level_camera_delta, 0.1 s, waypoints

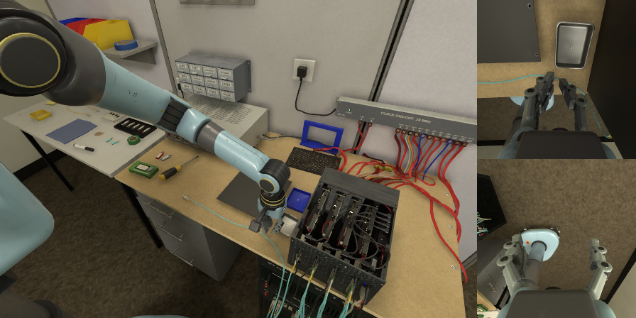R -113 464 -367, 0 100 0, -51 0 -86, 104. L 62 633 397, 0 100 -1, 81 -1 -59, 11. Camera 1419, -4 65 76, 100 6 0

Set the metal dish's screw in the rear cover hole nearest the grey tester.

R500500500 L547502532501501499500
